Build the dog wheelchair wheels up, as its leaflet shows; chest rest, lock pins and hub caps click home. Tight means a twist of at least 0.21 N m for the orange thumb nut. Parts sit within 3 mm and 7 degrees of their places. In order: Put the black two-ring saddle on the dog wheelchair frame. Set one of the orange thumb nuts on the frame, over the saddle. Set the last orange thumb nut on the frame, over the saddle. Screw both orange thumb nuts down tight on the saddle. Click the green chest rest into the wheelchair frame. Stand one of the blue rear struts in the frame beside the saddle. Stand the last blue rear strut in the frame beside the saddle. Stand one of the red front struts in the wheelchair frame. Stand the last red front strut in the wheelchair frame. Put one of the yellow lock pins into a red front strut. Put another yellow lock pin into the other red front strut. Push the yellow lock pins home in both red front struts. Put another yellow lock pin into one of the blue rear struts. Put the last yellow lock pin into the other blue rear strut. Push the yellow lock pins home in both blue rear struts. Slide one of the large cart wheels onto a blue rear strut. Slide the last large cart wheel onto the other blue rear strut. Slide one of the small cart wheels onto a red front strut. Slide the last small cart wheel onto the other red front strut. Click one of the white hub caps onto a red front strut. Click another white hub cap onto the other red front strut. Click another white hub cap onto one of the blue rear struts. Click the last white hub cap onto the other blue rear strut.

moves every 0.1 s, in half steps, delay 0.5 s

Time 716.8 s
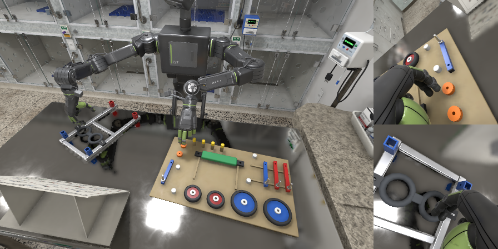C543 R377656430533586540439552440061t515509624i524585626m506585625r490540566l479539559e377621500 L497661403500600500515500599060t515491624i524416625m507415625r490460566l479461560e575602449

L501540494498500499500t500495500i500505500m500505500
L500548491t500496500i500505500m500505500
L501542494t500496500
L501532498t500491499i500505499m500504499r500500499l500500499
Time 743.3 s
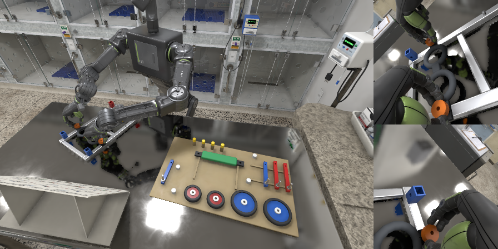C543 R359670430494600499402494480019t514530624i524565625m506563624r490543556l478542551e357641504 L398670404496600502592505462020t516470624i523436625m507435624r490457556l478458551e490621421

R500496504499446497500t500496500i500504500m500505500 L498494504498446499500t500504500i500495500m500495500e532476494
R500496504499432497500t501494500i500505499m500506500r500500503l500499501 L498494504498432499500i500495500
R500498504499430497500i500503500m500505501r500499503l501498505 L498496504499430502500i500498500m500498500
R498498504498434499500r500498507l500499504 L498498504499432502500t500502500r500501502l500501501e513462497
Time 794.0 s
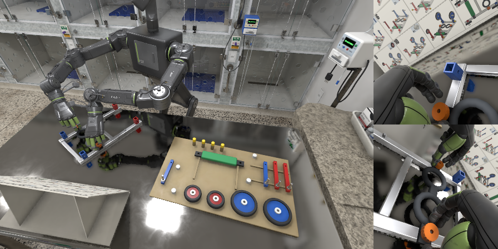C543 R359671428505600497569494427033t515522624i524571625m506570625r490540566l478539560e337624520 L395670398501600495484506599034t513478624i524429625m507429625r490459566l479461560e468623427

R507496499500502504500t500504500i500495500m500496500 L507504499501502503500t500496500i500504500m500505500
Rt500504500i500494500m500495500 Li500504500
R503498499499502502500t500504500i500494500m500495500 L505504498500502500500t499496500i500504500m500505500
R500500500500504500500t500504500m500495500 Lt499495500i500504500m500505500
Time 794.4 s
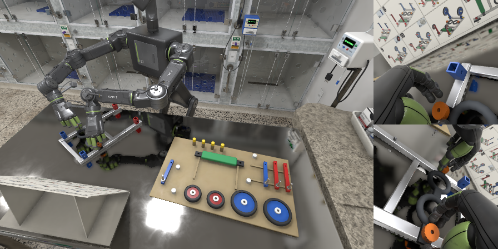C543 R359671428504600497570495429033t515522624i524571625m506570625r490540566l478539560e337624520 L396670398502600495483505598034t515478624i524429625m507429625r490459566l479461560e468623427

R502500501500510500500t500501500i500499500m501500500 L504504500500508500500i500504500
R502500501502534501500t501507499i499496499m500498499r500501499l501501499 L505504498498534499500t499494500i500503500m499500500
R501500503502562501500t501513496i499493497m500495497r500500497l501500497 L504504500498562499500t499498499i499500500m500501499
R501500503499574502500t502516495i498492497m499493497l501500497 L504502500500574500500t500492498i499502499m500504498r500500499l500500499
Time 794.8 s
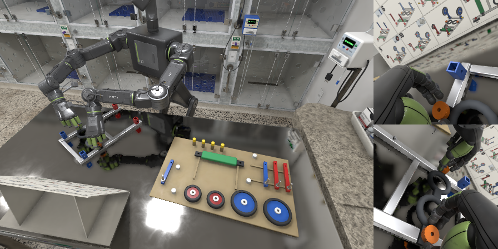C543 R360671428502600497569496428024t515526624i524565626m506565625r490540566l478539560e337624520 L396670398500600496484504599027t516476624i524433625m507434625r490459566l479461560e469623426

R502500501497574501500r500500497l501500497 L504500497500574500500t500485496i499506498m500507498r500500497l500500497e567488483
R502498501498568499500t503515496i498491498m500491497r500500497l501500497 L503498499500570500500t501483495i499509497m499508497l501500497
R502498501498552499500r500500497 L503498499500554500500m500507498r500500497l501499497
R502498501500536500500r500500497l500500498 L503498499499538502500m500507498r500500497l501499498
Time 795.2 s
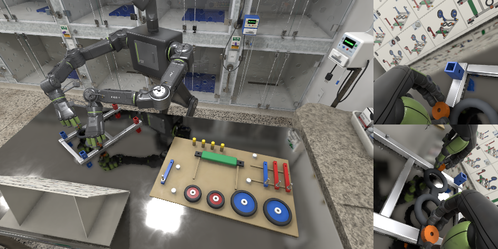C543 R360671428502600497548497413021t515528624i524563625m506564625r490540565l479539558e335622524 L396670398499600495509505599022t516474625i524436625m506436625r490459566l479461560e476624424

R504498502500530500500 L502496501499530502500m500506498l500500498
R504498502500528500500t503516495m499492497r500501497l500501498 L502496501500526500500t500483495r500500497l500500498
R503498504500528500500 L500498500500526500500
R503498504500526500500 L500496500501528503500t499483495r500499497l500499498
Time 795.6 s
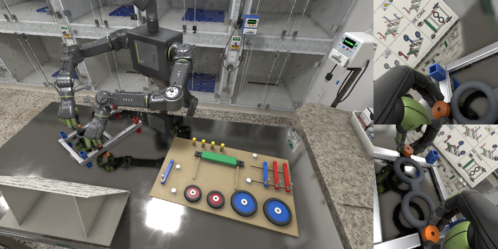C543 R360671428499600495502495400020t514529624i524563625m507563625r490540561l479539555e333620526 L396671398498600496555504583019t516472624i523437625m506438624r490459563l479460556e488622421

R504498502500528500500r499501499l500501499 L502496501501530503500
R504498502502544501500 L502498501500544500500e513486497
R504498502502562501500 L502498501500560500500r499499498l500499498
R504500502500570500500r500501499l500501499 L502498501500570500500
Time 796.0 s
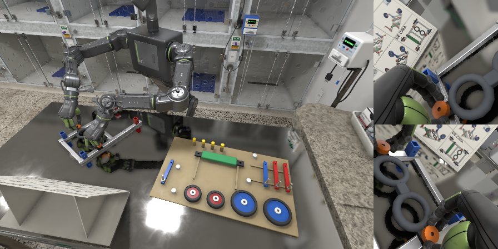C543 R360671428499600495480495402019t515529624i524563625m506563625r490540558l479540552e334621525 L396671398497600497571504570019t516472624i523437625m506438625r490460559l479460554e492622421

R504500502500570500500 L502498501500572500500
R504500502500570500500 L501498503502572501500
R502500501500574500500r500502499e549508440 L501498503502574501500
R502500501500580500500 L501498503500580500500
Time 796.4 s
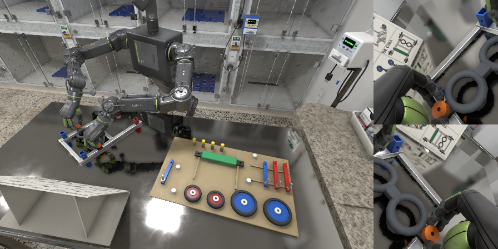C543 R360671428497600496449495414019t515529624i524563625m506563625r490541557l479541551e337623519 L396671398496600498591504542019t515472624i523437625m506438625r490458557l478459552e496620421

R504500502502572501500 L500498504499574502500
R504500502503542499500 L499498506499544502500
hold
hold
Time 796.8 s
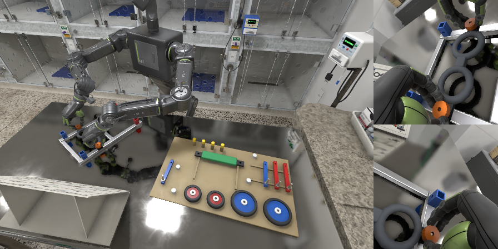C543 R360671428496600497412495454019t514529624i524563625m506563625r490542556l478542551e346625508 L396671397496600501599504489019t515472624i523437625m506438625r490458556l478458551e491622421

R503500504500494500500t503514496m500493497 L500496504498498499500t500485496i499507498r500499500
R501500503500484500500t501506499i499496499m500497499 L500496504500490500500t500493498i500503499m500503499
R501500503501458498500t500499500i500501500m500501500e468488527 L499496502498464499500t500501500i500499500m500499500r500501500
R501500503501434498500t499498500i500503500m500503500 L499496502499436497500t500502500i500497500m500497500r500501500e556486491
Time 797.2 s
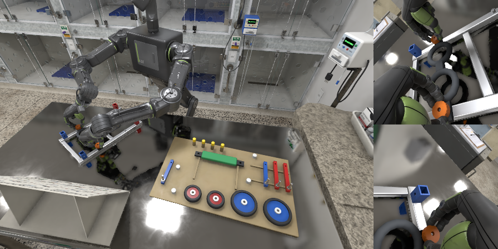C543 R360671428495600499401495486019t514529624i524563625m506564625r490543555l478542550e353626501 L396671397495600502590505456019t515472624i523437625m506438625r490458556l478458551e482623423

R500500504500424500500t500496500i500504500m500504500 L499494502498424499500t501504500i500495500m500495500
R500498504498426499500t500494500i500508500m500506500r500499502l500499501 L499494502498426499500t501505500i500493500m500492500r500501502l500501501
R498498504498430499500t500496500i500506500r500498506l501498505 L501498503500430500500t501503500i500496501r500501506l500502505e520488497
R496498503500430500500i500503500r500498504l500498504 L501498503499430502500t500501500i500498501r500501505l500501504
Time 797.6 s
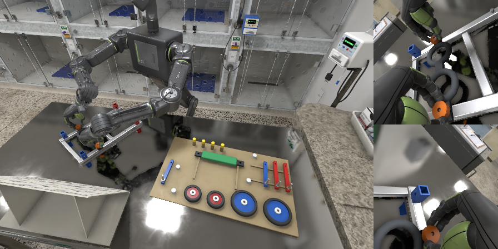C543 R360671428495600499404495471021t515528624i524564626m506564625r490543555l478542550e349625504 L396671397496600501595504468021t514473624i524437625m506438625r490458556l478458551e486623422

R497496501500428500500r500497504l500500504 L501500503499426502500i500499500l501502503
R499496502498426499500r500498504l500499504 L501498503500424500500r500500502l501501504
R499498502501426498500l501499504e478476534 L501496503500424500500r500500502l501501504
R499498502501426498500 L502496501498424499500r500500502l500499503
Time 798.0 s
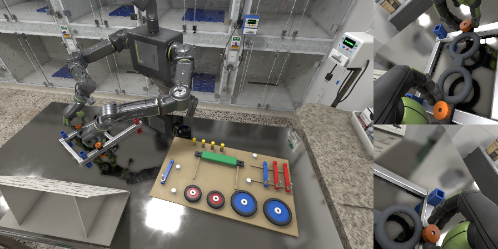C543 R361671428496600497429495430032t514523624i524570626m506570625r490543557l478541551e340624516 L396670397497600499599503516032t515478624i524430625m506431625r490459557l478459552e495619420

R500498500498428499500m501500500r500500502 L502498501498426499500r500500502l500500501
R500500500498430499500l500500501 L502498501500428500500r500500502l500500501
R500500500500430500500r500501501 L502498501500428500500t500499500r500500502
R502500501500430500500r500501501 L501500503500428500500
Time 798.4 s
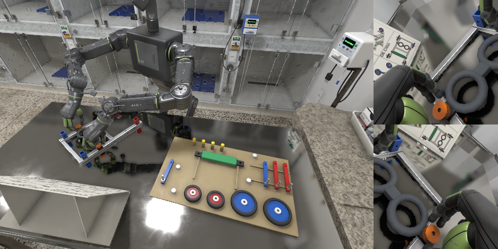C543 R360671428499600496483496401035t514522624i523572626m506571625r490539564l478539558e334621525 L396670398497600497571504571034t515478624i524429625m506429625r490460563l479461558e492618421

R502500501500432500500 L503500504501432498500
R504500502500456500500i500499499 L503500504501456498500
R504498502500482500500 L503500504501482498500
R503498504499496502500i500499500
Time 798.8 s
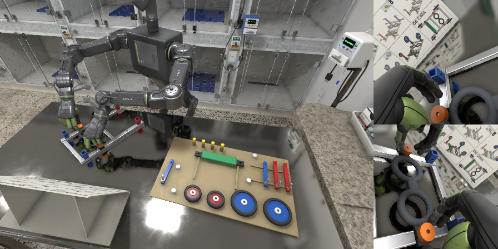C543 R360671428502600496536496407035t514522624i524572626m507571625r490539566l479539560e333620526 L396670397499600495523505597034t515478624i524429625m506429625r490460565l478461560e480620423

L504500502
hold
R502498501t501504500i500496500m500496500 Lt500496500i500504500m500504500
R508498502500502500500t501509500i500495500 L508500502500502500500i500509500e504494497
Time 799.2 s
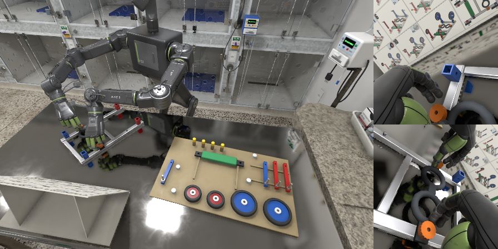C543 R360671428503600497565495424034t514522624i524571625m507571625r490540566l478539560e336623521 L396670397500600495490505599033t515477624i524429625m506429625r490460566l478461560e471622425

R514498503t500504500i500495500m500495500 L515502501t500496500i500504500m500504500
R512498504502502501500t500503500i500501500m500495500 L513502500500502500500t500496500i500504500m500504500
R507498504502502501500t500498500i500502500 L509502500500504500500t499496500i500502500m500504500
R504498502500504500500t501503499i500497499m500499499r500500499 Lt499496500m500504500
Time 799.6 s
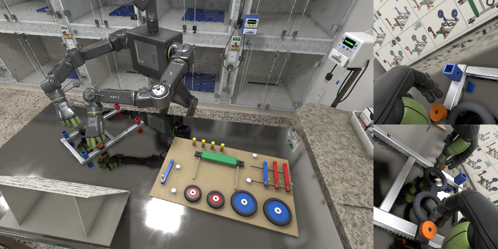C543 R360671428503600496565495424033t515523624i524570625m507570625r490540566l478539560e336623521 L396670398501600495490505599032t515477624i524430625m506430625r490460566l478461560e471622426

R502498501500506500500t501509498i499493499m499498499r500500497l501500497 L504502500498506499500t499495499m500501500l500500499
R502498501500528500500t501507499i500495499m500499499e491486513 L504502500499528497500t500489497i499504499m500503498r500500497l501500497
R502498501499556502500t501507499m500498499r500500497 L503502499501554498500t500483495i499507498m500506497
R504498502499568502500t502508498i499497499m500497499r500500497l501500497 L504502497500568500500t500485495m500507497r500500497l501499497
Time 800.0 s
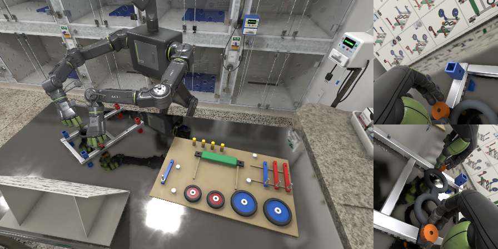C543 R362671429503600497564496423024t515527624i524568625m507564625r490540566l478539560e336623522 L397670398500600496492504600022t516472625i524436625m506435625r490460566l478461560e473621425

R504498500500570500500t502510497i499495499m500495498r500500497e494494512 L505500498499572502500t499484495i499508498m500508498r500500497l501499497
R504498500501572498500t502511497i499494499r500500497l500500498 L504500497502572501500r500500497
R504498502500576500500t503513496i499493498m499494497r500500497l500500498 L504500497502576501500r500500497l500500498e556490492
R504498502500582500500m499494498l500501498 L503500499502582501500r500500497l500500498
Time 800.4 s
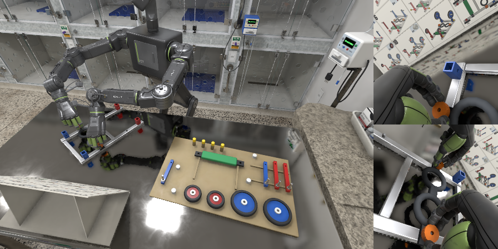C543 R362671429502600497551496414021t514529624i524565625m506565625r490540563l479539557e334620525 L397670398501600495507505600019t517471624i523437625m506435625r490460564l479461558e479620423

R503498499500582500500t504514496i498492498m499492498r500501498l500501498 L503500499499582502500e536484496
R503498499500576500500 L502500501499576502500t497484495r500499498l500499498
R502498501500572500500 L500500500501572503500
R502498501502558501500t504515496i499492498m500494498r499501499l500501499 L500500500501560503500
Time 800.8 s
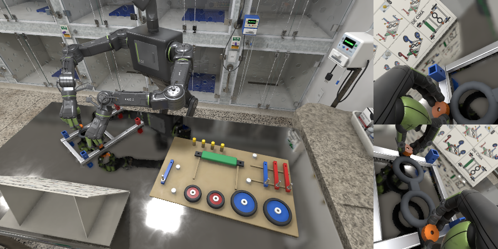C543 R362671429500600496492496400020t513530623i524565625m506564624r491540559l479539554e333619526 L397670398498600497563504577018t518470624i524438625m506437625r490460560l479460554e492619421

R502498501502540501500 L500500500499540502500t496484495r499499499l500499499
R501498503500528500500 L499500502500528500500
R501498503500524500500r500502499l500501499 L500498504500524500500
R501500503502524501500 L500500504500524500500t493484495r500498499
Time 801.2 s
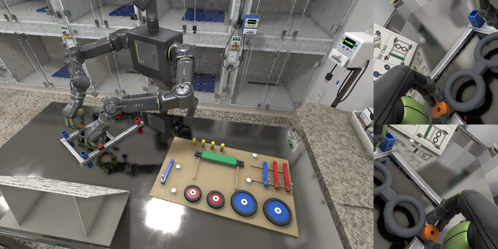C543 R362671429497600496439495421019t513530624i523564625m506563625r491541557l479540552e338622517 L397670398497600499595504530018t519470624i524438625m506437625r490459558l479459552e497617420

R501498503502524501500 L500500504500524500500
R501498503500524500500t507516496m500493497e515494479 L500498504500524500500
R501500503500524500500 L501498503500524500500
R501500503500524500500 L500500504500526500500
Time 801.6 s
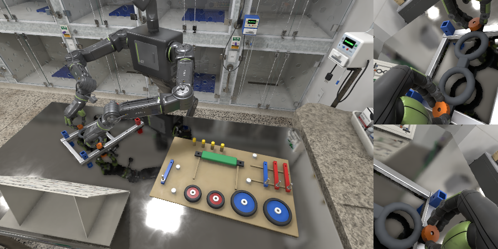C543 R362671429496600497423495437019t512530624i524564625m506564625r490541557l478541551e342623511 L397670397496600499600504508018t520470624i524437625m506437625r490459557l478458551e496619421

R501498503500496500500t509516495 L501498503500498500500t492485495
L501498503500486500500
hold
hold
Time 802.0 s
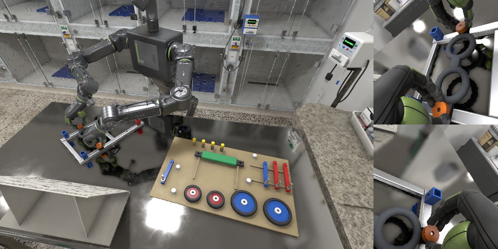C543 R363671429496600498413495452019t511529624i524563625m506564625r490543556l478542550e346622507 L397670397496600500600504491018t520470624i523437625m506437625r490457556l478458551e493621421

hold
R499498502500490500500t507512497i499494498m500494498 L501498503500490500500t493488496i499506498m500505498
R499498502500476500500t503505499i499498499m500498499 L501498503500480500500t497495499i500502499m500502499
R499498502498450499500t499499500i500501500m500501500 L498498499500476500500t501501500i500499500m500499500
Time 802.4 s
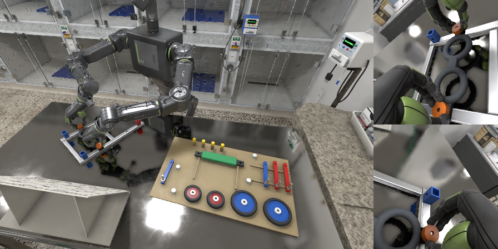C543 R363671429495600498413495452019t513530624i524564625m506564625r490543556l478542550e345623508 L397670397496600500599504491018t518470624i523438625m506437625r490457556l478458551e493621421

R499498502498426499500t499497500i500503500m500503500e458488557 L497500496500476500500t501503500i500497500m500498500
R499500502500416500500t498495500i500504500m500506500 L498500499500476500500t501504500i500495500m500496500
R499500502500420500500t500494500i500505500m500507500r500499502l500499501 L500500500500478500500t499506500i500492500m500494500r500500503l500501501
R499500502498452499500t501496500r500498506l501498505 L500498500500486500500t497506500i500492500r500500504l501502505
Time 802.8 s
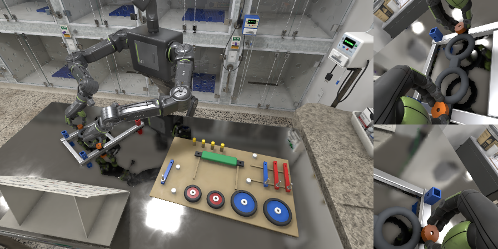C543 R363671429496600497420495440020t514529624i524565625m506564625r490543556l478542550e344622510 L397670397496600500600504501019t517471624i524437625m506436625r490457556l478458551e494621421

R499498502498484499500t502498500r500499504l500498504 L501498503t497502500i500493500r500501504l500501504
Rr500497504l501499505 Li500497500r500502506l500501503
Rr500498504l500499504 Li500501500l500500502
Rl501500504 L502498501r500502503
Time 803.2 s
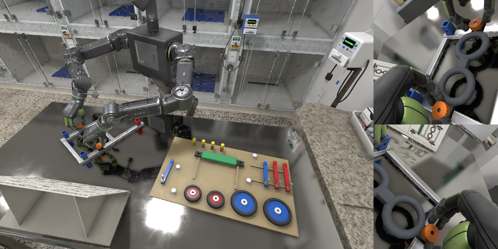C543 R362671429498600496462496408030t513524624i524569625m506569625r490543556l478542551e335620521 L397671397496600500599504516028t518476624i524433625m506432625r490457557l478459551e496619421

Rl500500502 Li500502500r500500502l500500502
Rr500501501l500500501 Lr500500502
R503498504r500501501 Li500501500l500500502
Rr500501501 Li500501501
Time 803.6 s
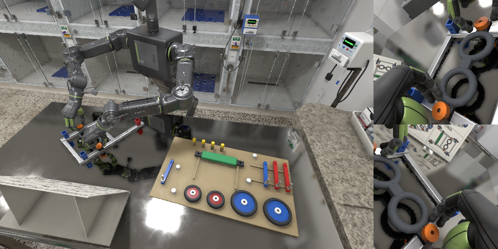C543 R362672429498600496469495405034t514522624i524571625m506572625r490539563l479539557e335620523 L397671397496600500598504518035t515478624i524427625m506429625r490459564l478460556e496619420

Rr500500501 Ll501500501
hold
hold
R502500501t500504500i500495500m500496500 L502502501t500496500i500507499m500505500l500501501
R503500499500502500500 L504504502498500499500
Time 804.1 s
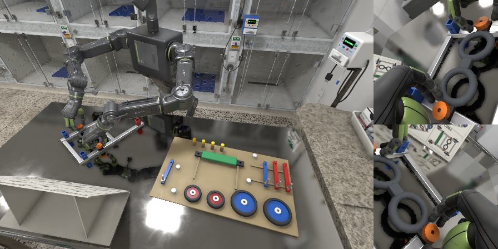C543 R362671429499600495469495405034t515522624i524572625m506572625r490540566l478539559e335620523 L397670397495600499598505518034t515478624i523429626m506429625r490459566l479460559e496619420

Ri500495500m500496501 Lt500496500i500507499m500505500
R504502500501502498500t500503501i500494500m500496501 Lt500501500i500503500
Rm500495500 Lt500493498i499503499m500503499r500500499l500500499
R505502503502502501500t500499500i500493500m500494500 Lt501482495i499508498m500507497r500500497l501500498
R505502503502502501500i500492499m500494499 Lt503471490i498514495m500512494l501499497
R505502503500502500500i500492499m500500499 Lt503471490i498513496m499512495r500500497
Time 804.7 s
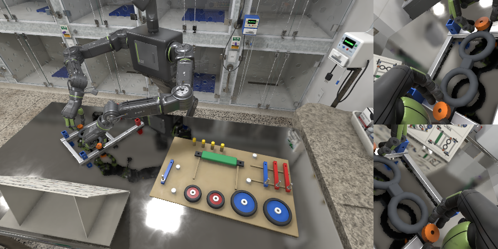C543 R362671429498600495468495406027t515526624i524568626m506568625r490540566l478539559e335621523 L397671397495600499598505518026t515475624i524434625m506434625r490459566l478461560e496619420

R505502503501502498500t501507499i500495499m500497499 Lm499512495r500500497l501500497
R504502505501504498500t502520495i499492497m500493497r500501498l501500498 Lt503472489r500500497l500500498
R505502503500510500500t503530490i498486495m499487495r500500497 Lm500512495r500500497l500500498
R504502502502518501500t503532488i497483493m499485493r500500497l501500497 Lt503473490r500500497l500499498
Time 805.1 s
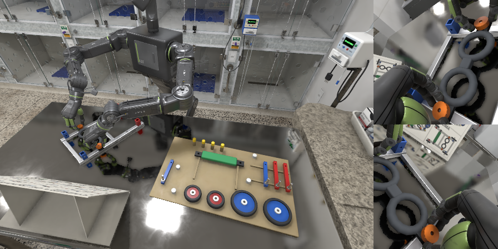C543 R362671429498600496465495406024t515525625i524564626m506562626r490540566l478539559e335621522 L397671397495600499598505518019t515472624i523437624m506437624r490459564l479461558e496619420

R504502502503528499500r500500497
R502500501500534500500i497483494m500485493r500500497l501500498e516502472 Lt502475491i499511496m500511495r500499497l500499498
R502500501500536500500t506530488r500500497l500500498 Lt502476492i499511497m500511496l500499498
R501500503500538500500r500500497l500500498 Lt502477492m500510496
